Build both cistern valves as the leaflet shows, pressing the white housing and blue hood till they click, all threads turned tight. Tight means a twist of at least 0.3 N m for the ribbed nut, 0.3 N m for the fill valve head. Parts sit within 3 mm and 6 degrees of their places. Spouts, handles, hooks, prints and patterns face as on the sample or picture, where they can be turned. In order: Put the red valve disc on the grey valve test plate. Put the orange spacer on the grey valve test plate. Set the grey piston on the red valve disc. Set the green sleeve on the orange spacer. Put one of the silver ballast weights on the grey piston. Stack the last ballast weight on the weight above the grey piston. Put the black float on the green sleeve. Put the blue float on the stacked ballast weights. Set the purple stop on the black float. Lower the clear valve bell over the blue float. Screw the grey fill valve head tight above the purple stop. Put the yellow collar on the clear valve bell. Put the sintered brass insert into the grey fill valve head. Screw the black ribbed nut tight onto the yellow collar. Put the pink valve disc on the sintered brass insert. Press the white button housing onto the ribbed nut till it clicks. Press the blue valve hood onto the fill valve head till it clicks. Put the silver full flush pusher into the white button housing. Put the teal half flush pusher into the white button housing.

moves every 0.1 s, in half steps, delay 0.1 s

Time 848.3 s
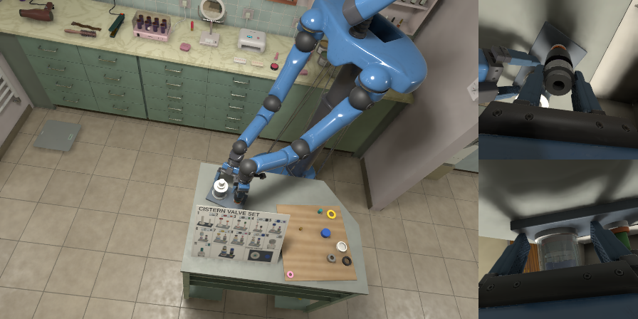C555 R529846439473569433593500462094e588787543 L548821423499600500483500401044e616778463

L503504500499604499500
L504504498499602499500
L504504498499602499500
L503504497499604499500
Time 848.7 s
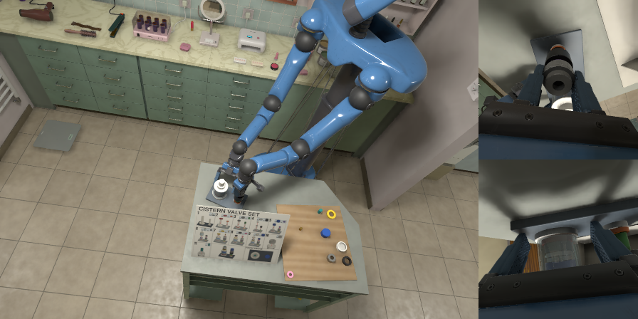C555 R529846439473569433593500462094e588787543 L548822423500600500413500451044e616778463

L503504497499604499500
L503504497500602500500
L501504496500602500500
L500504497500604500500
